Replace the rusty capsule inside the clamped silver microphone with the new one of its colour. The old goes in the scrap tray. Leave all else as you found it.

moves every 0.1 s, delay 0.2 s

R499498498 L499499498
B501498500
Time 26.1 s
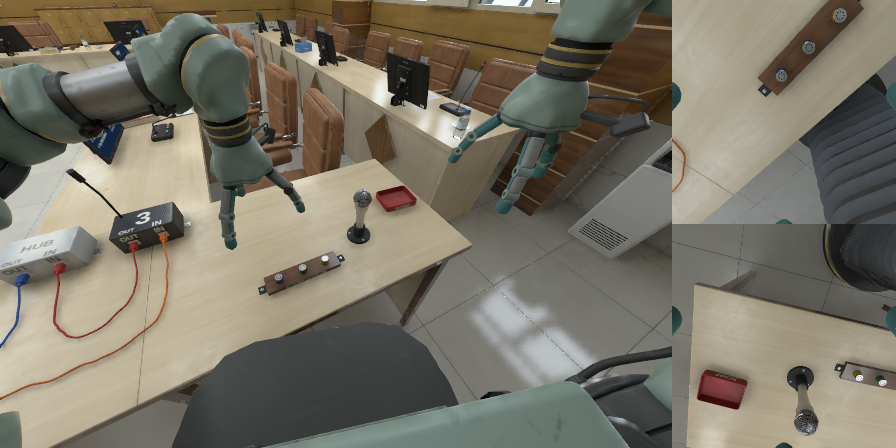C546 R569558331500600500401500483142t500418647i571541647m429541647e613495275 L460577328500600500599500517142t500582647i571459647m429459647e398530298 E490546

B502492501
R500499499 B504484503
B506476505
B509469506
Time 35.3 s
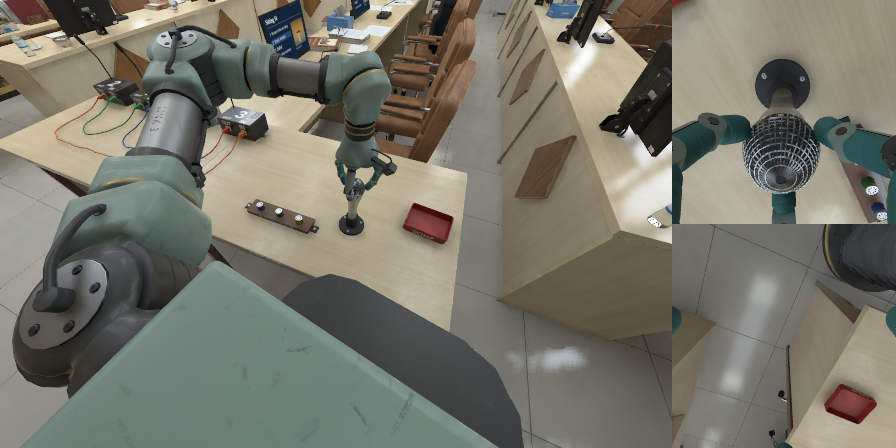C554 R618555262500600500414500552142t500418647i571541647m429541647e616493191 L510603351500600500468500405049t500530647i530483647m472484647e439538351 E531554

L499499500501498500500t500489496i486508496m512507496
L499499500500493500500t500480492i475514489m522513489
L499498499500487500500t500474489i469518484m529517484
L499498499500477500500t500475489e501507501
L500498499501467500500t500476489i469516484m526518485
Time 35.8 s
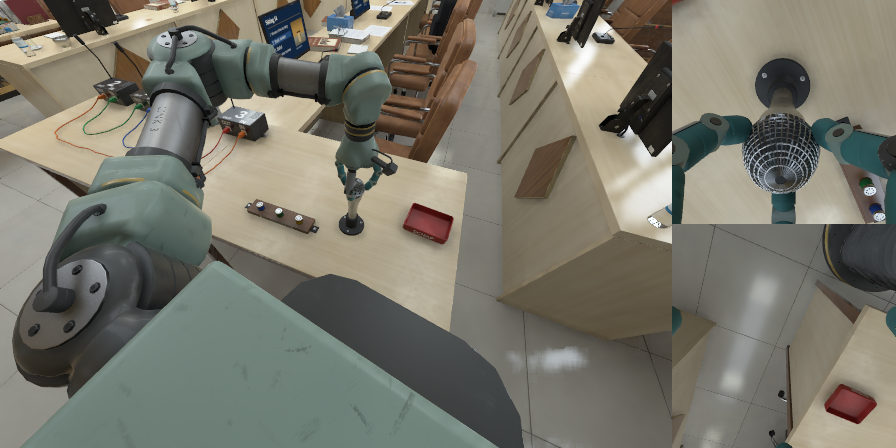C554 R618555262500600500414500552142t500418647i571541647m429541647e616493191 L510603351500600500475500403044t500528647i529485646m475484646e439539351 E531554

L500497499501454500500i467513484m524520485
L500497500500443499500i466511484m522522486
L500497500500437499500
L499497500500435500500
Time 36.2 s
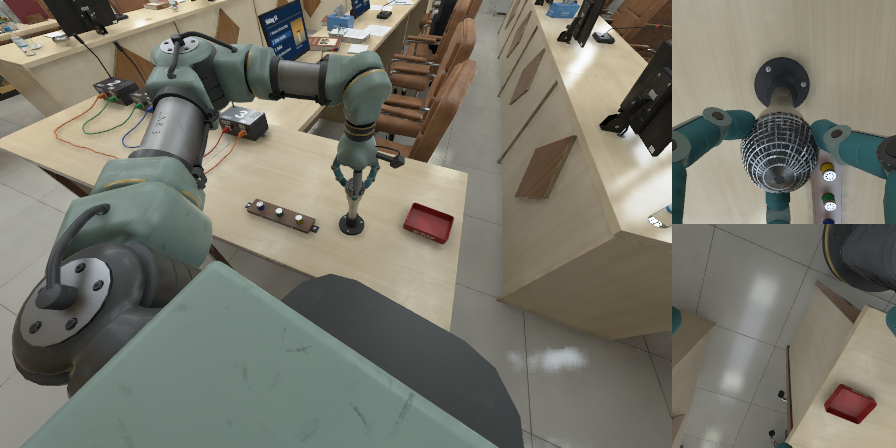C554 R618555262500600500414500552142t500418647i571541647m429541647e615493191 L510603350500600500528500404044t500528646i530487646m477483646e439542351 E531554

L498498500500435500500
L498497500500435500500
L498498499500435500500e501515501
L498498499500435500500i469512485m526518485
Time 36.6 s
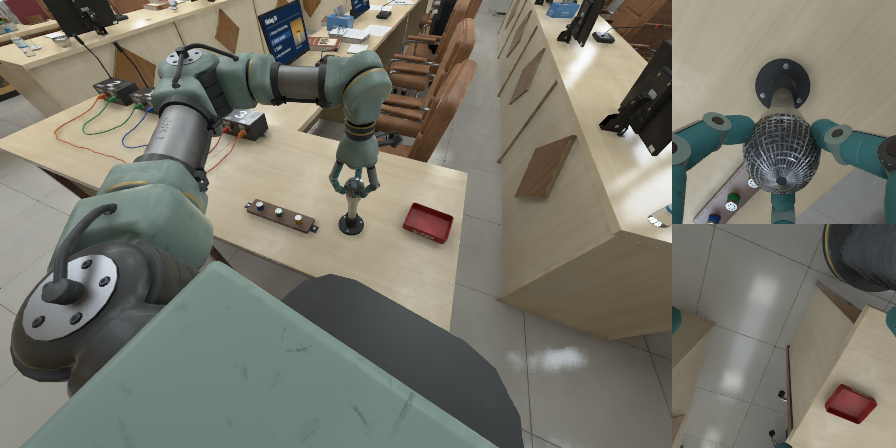C554 R618555262500600500414500552142t500418647i571541647m429541647e615493191 L510603351500600500585500447044t500529647i528485646m475485646e439546351 E531554

L497498499500435500500
L497497499500435501500
Re502499504 L497498498500435501500e504516501
L497498498500435500500
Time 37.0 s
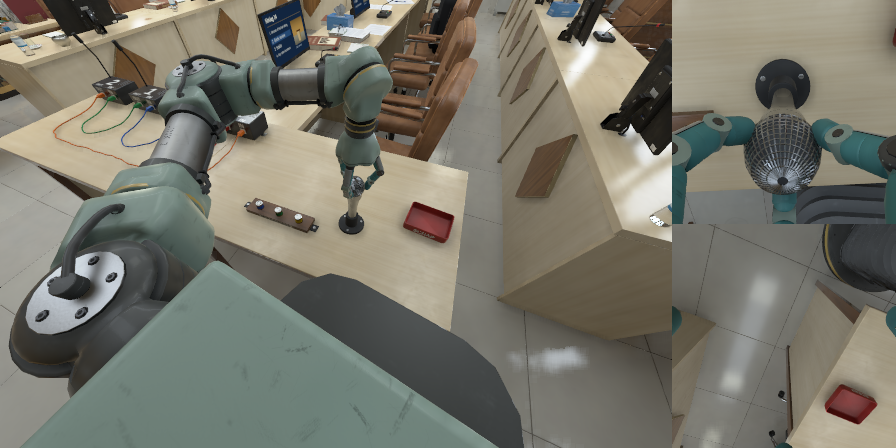C554 R618554261500600500414500552142t500418647i571541647m429541647e615492190 L510601351501600500596499527044t500529647i527485646m474486646e439550352 E531554

L497498498500435500500
L498498497500436500500i472513485m528517484
L498497497500436500500
L498497497500436500500
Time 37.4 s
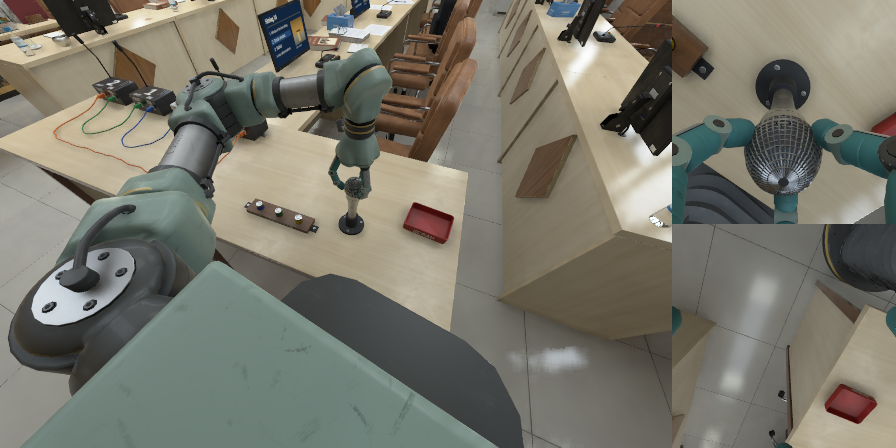C554 R618554261500600500414500552142t500418647i571541647m429541647e615493190 L510602351500600500544500590044t500529647i526484646m472486646e440557351 E531554

L498498497499435500500e505510499
L499497497499435500500e504503500
L499497498499435500500i473515486m529516484e503499500
L499498498500436500500e502496501
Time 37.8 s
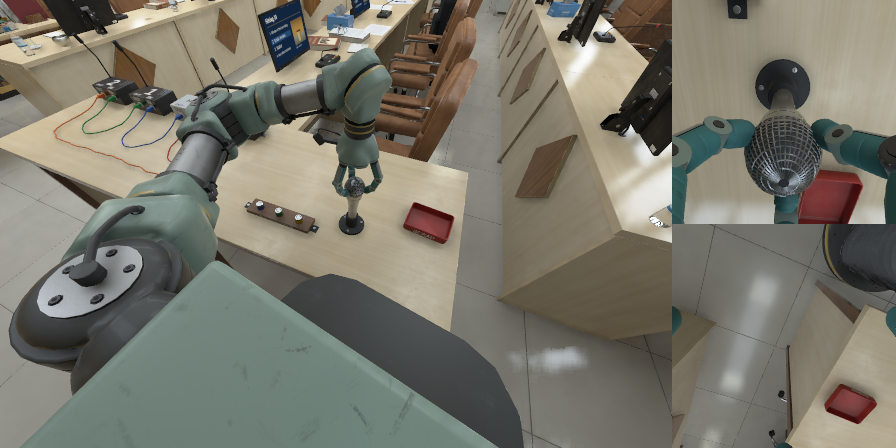C554 R618555261500600500414500552142t500418647i571541647m429541647e616493190 L510603351500600500464500593044t500529646i525484646m472486646e441561351 E531554

L499497498500436500500e502496501
L499497498500439500500
L499497498499458500500
hold
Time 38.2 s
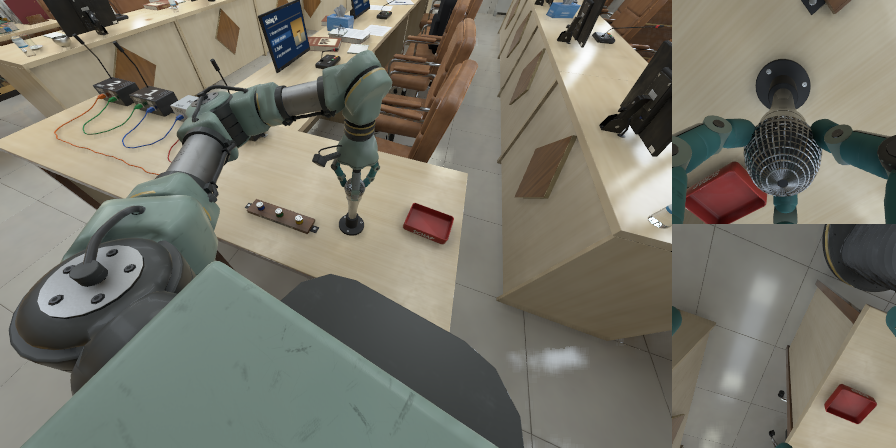C554 R618554261500600500414500552142t500418647i571541647m429541647e615492191 L510602351500600501404500527044t500528646i526484646m473485646e441560351 E531554

hold
hold
Lt500482492i479512490m523513489
Lt500494498i492504498m508505498
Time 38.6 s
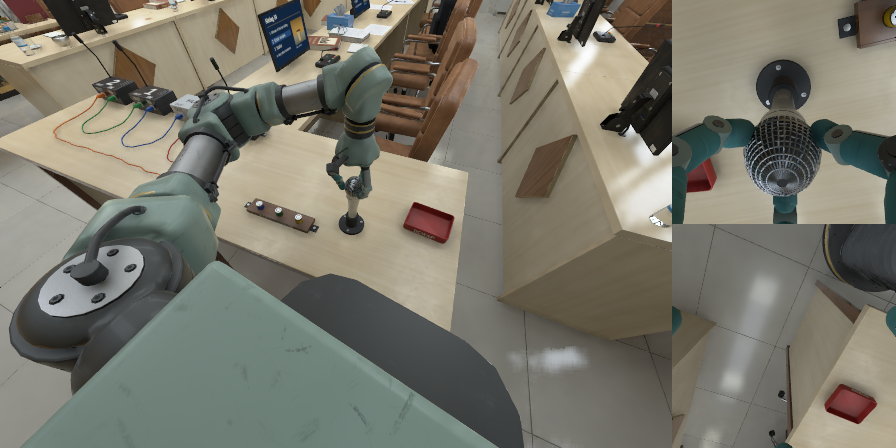C554 R618554261500600500414500552142t500418647i571541647m429541647e615492190 L510602351500600500401500510044t500529646i526484646m472485646e442561351 E531554

Lt500501500i501500500m499500500
L499498499500502500500t500502500i502499500m499499500
L499498499500510500500t500503500i503499500m498499500
L499499499500521500500t500503500i503498500m498498500
L499499499500539500500t500505500i504498500m497497500
L499499499500555500500i503499500m497497500
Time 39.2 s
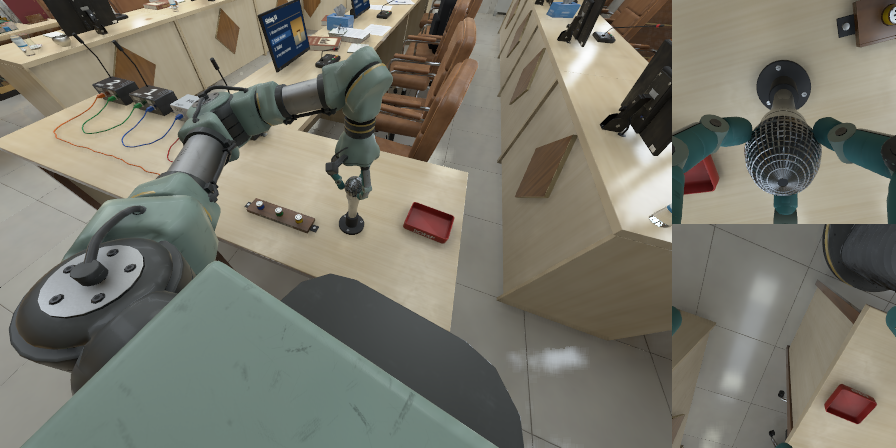C554 R618554261500600500414500552142t500418647i571541647m429541647e615492191 L510601351500600500402500518051t500532647i529483647m469484647e442560352 E531554

L499499500500564500500t500503500m499499500
L499499500500566500500m501500500
L499499499500567500500
L499498499500567500500
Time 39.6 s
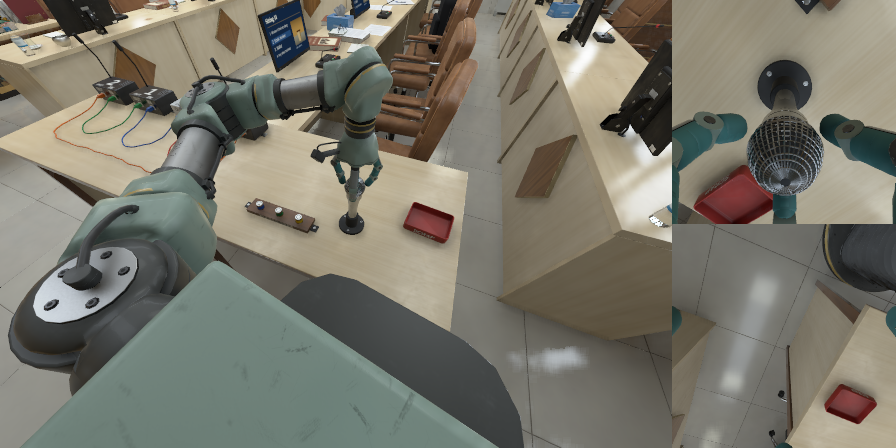C554 R618554262500600500414500552142t500418647i571541647m429541647e615492191 L510601351500600500444500583058t500537647i532481647m467481647e440554352 E531554

L499498499500567500500
L499499499500567500500
L499499499500567500500
L499499499500567500500
